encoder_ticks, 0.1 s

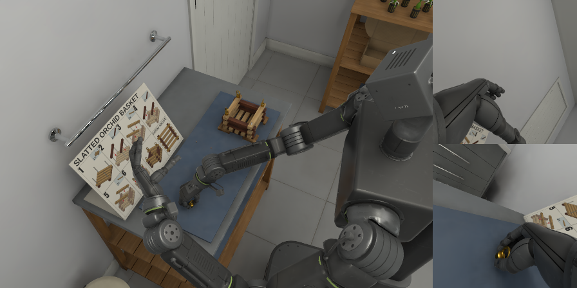R joints 32 7 -44 65 30 -48 -7, 559 1 25, 0 0 -100, 76 64 0, 12, tips 12 24 105, 20 47 106, 5 50 105, -9 34 55, -18 33 49. L joints 33 23 -6 100 104 -45 29, 567 117 510, -7 -99 15, -95 2 -30, 81, tips 13 10 103, 18 -89 104, 3 -89 105, -11 -90 102, -24 -88 86. Torso joints 803. Base. Camera 280 551 1195, 19 -57 -80, -95 -30 0
2407,2126,1547,2787,2387,1497,1973,12,12,24,105,20,47,106,5,50,105,-9,34,55,-18,33,49,2422,2305,1981,3184,3228,1540,2382,81,13,10,103,18,-89,104,3,-89,105,-11,-90,102,-24,-88,86,803,0,0,2048

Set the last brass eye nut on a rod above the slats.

2404,2135,1550,2818,2383,1477,1983,0,12,27,104,20,47,105,5,45,105,-9,34,55,-18,33,49,2422,2306,1981,3185,3228,1541,2382,81,13,10,103,18,-89,104,3,-89,105,-11,-90,102,-24,-88,86,803,0,0,2048
